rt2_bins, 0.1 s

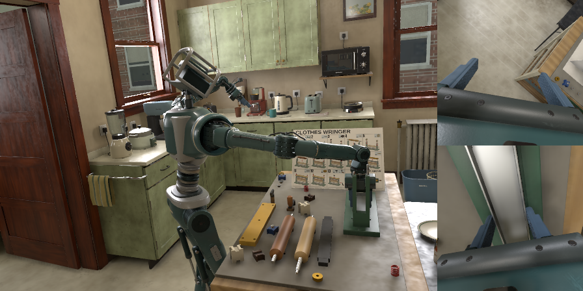R 507 -559 53, 1 -1 -100, 71 -71 2, 56. L 531 388 383, 62 -16 -76, -26 -97 0, 110. Base. Camera -481 -1544 655, 37 90 -23, 91 -40 -10

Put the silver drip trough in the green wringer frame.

0 128 128 128 128 128 128 94 128 128 128 128 128 128 0 128 128 128
